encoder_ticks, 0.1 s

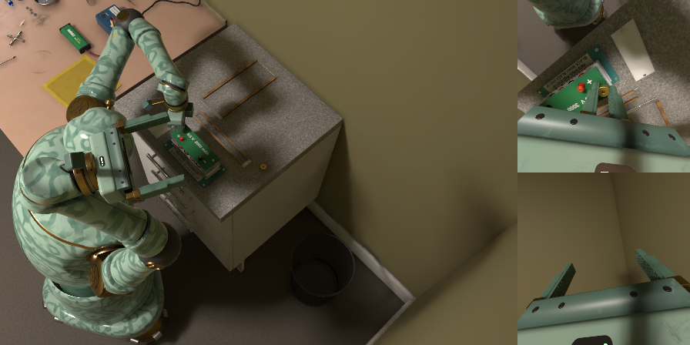R joints 169 11 -18 71 101 -165 -89, 349 -234 745, 99 3 10, 3 -100 -2, 110. L joints 131 60 -90 138 -108 114 -158, 397 218 85, 0 -1 -100, 34 94 -1, 18. Torso joints 126. Base. Camera 349 -674 1508, 15 42 -89, 96 -26 4
3969,2176,1848,2852,3193,172,1040,110,3539,2730,1020,3623,822,3345,248,18,126,0,0,2048

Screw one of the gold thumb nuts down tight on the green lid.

3969,2176,1848,2852,3193,172,1040,110,3539,2732,1020,3624,822,3345,248,31,126,0,0,2048
